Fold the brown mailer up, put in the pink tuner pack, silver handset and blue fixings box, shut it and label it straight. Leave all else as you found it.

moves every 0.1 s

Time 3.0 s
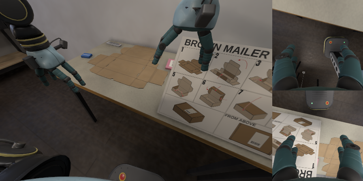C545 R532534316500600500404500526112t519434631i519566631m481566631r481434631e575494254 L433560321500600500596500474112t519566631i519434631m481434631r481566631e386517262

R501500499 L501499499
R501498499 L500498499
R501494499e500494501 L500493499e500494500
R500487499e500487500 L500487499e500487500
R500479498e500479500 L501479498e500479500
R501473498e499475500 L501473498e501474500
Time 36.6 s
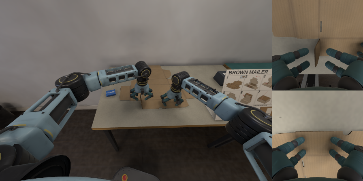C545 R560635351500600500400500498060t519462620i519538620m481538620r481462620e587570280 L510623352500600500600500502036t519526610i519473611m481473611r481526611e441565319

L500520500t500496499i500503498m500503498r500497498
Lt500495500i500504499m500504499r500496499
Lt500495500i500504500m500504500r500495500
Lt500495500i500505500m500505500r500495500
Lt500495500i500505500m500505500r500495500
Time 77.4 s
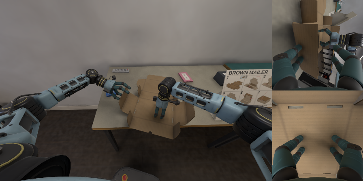C545 R539633335500600500473500404072t519456631i519544631m481542631r481455631e590566280 L486609351587543475542410488078t519547631i519452631m481452631r481547631e401575299

L546470487
L550479486e512498512
L552489485m500501500
L553499485
L550507486
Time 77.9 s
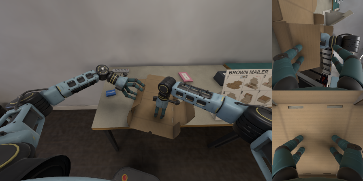C545 R538632335500600500473500404072t519456631i519544631m481542631r481455631e590566280 L506600346587543475541410488078t519547631i519453631m481453631r481547631e406574304

L536507490
L517502495500499501500
L493483502502499509500
L476465506505500519500
L469455505508500529500
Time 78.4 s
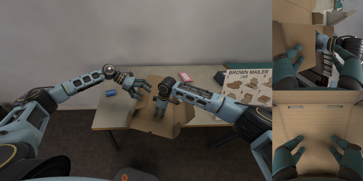C545 R538632335500600500473500404072t519456631i519544631m481542631r481455631e590566280 L512598344583550476548414486078t519547631i519453631m481453631r481547631e409572307

L470455500510500536500
L478463489511500539500
L484473477511500540500
L482489464512499537500
L474503454513498534500
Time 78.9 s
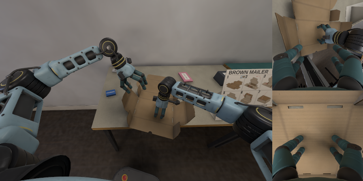C545 R538632335500600500473500404072t519456631i519544631m481542631r481455631e590566280 L501585339546588488584452475077t519547631i519453631m481453631r481547631e410554311

L466513448514498532500
L465518447513499530500
L473525454511499526500e500490500
L484532465509499521500e507496505
L499543480505500513500e516507510
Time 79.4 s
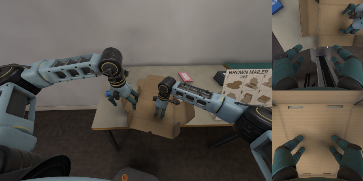C545 R538632335500600500473500404072t519456631i519544631m481542631r481455631e590566280 L489592321511599505596491473077t519547631i519453631m481453631r481547631e409549310

L511550494502500507500
L513551502
L510547505
L505543506
L502539506
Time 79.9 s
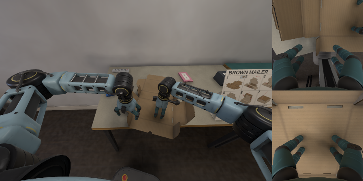C545 R538633335500600500473500404072t519456631i519544631m481542631r481455631e590566280 L491613319502600508596501473077t519547631i519453631m481453631r481547631e414557313

L501528504
hold
hold
hold
hold
